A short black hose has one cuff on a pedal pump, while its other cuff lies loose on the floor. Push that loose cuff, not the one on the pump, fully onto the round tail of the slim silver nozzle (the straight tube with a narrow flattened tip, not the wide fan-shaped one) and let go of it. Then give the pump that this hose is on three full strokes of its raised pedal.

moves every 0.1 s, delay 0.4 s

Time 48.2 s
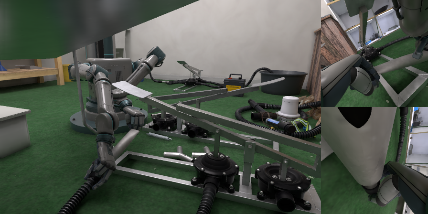C515 R444613416443572460576527441031t507520624i528561623m507570628r492529564l483531557e421531518 L469593483509592462420529552000t513460619i522455617m506452621r492470571l483469563e494509568

L498506499i503491503r500499499l501500502
R505500505500500500500 L500513500r500499502l501500505
R506502505500499500500 L501522502r500499503
R506504505501499500500 L502529503t502492497i502496502m500504498r499500502l500499505
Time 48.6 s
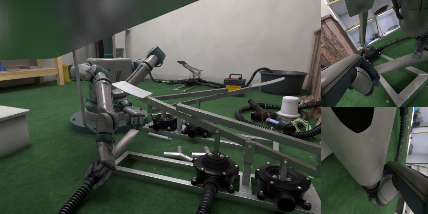C515 R444613416443572460576527441031t507520624i528561623m507570628r492529564l483531557e421531518 L469593483509592463420529552000t513462620i522455617m505451622r492471566l483469557e494509568

R505505505501499500500 L502532504t504478488i500503499m499511493l500499503
R505504505501498500500 L502532503t504476486i499504498m499512492r500501496l501500498
R504504505501498500500 L502530503t503486493i501500500m499507496l501500496
R504504505501498500500 L501526502t501496498i502495502m498502499
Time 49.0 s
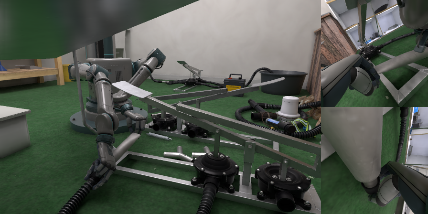C515 R445614416444572458577527443031t507520624i528561623m507570628r492529564l483531557e422531518 L470600485509592463420529552000t513462620i523454617m505451622r492470569l483469561e494512567

R504503505 L501520502t501504501i503492503m499498501r500500496l500500496
R503502504502500499500t513549477i490472488m499466484 L501512502t500505502i502495502m500497501l500500498
Rt511539486i493484495m500476489r500500502l501500503 L503500504t500512503i503486505m501488503r500500501l500500502
Rt509511498i497507501m501502496r499501506l500500505 L506490509501501500500t500523503i504473506m501474503r499499507l500500509
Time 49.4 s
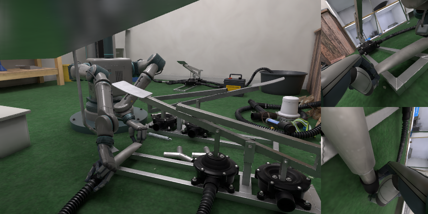C515 R445616416445571455579527446030t506520624i529561623m506569628r492529564l483531557e422532518 L472613487509592463420529552000t514459618i524454617m506452621r492471567l483469559e494519565

Rt509490499i498522501m500514496r499503512l500500509 L513476515502501500500t500528502i502467504m500473501r499498513l500499511e518478514
R500500501502500499500t510486498i498524499m499518495r499502510 L519466519504500500500t500521500i500476501m500476499e523470521
Rt508483498i498520499m499518496 L522460517506500500500t500511499i498486499m500486498r500498506e523466526
Rt501493499i499508499m500508499r500501503l499502506 L524457515506500500500t500503499i497495499r500499502l500499505e522467529
